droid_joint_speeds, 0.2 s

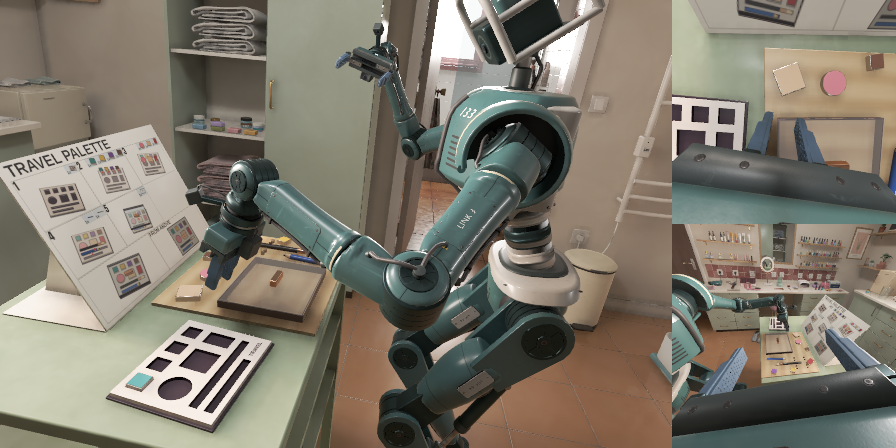R joints 50 47 1 111 -58 85 -38, 391 -196 413, 15 96 -24, 95 -8 29, 110. L joints 37 54 -28 100 -121 89 14, 517 351 68, 34 -7 -94, -19 -98 1, 31. Torso joints 344. Base. Camera 191 988 460, 18 -91 -37, -97 -22 8

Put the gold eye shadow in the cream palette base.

[0.00, 0.00, 0.00, 0.00, 0.00, 0.00, 0.00, 0.00, 0.17, -0.36, -0.29, 0.30, -0.25, 0.21, 0.40, 0.72, 0.000, 0.000, 0.000, 0.00]
